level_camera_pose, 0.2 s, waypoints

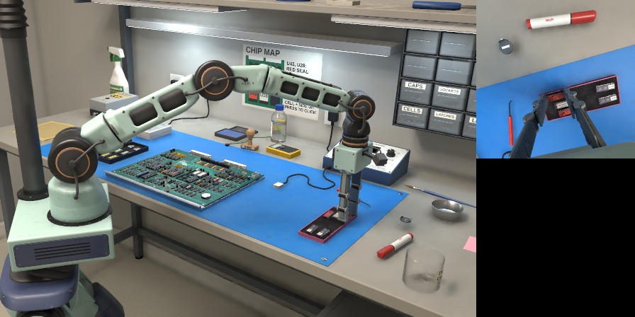R 294 585 1183, 1 100 0, -62 1 -79, 41. Base. Camera 617, 0 35 94, 100 -1 0
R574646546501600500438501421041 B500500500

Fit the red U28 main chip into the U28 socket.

R574646546501600500438501421035
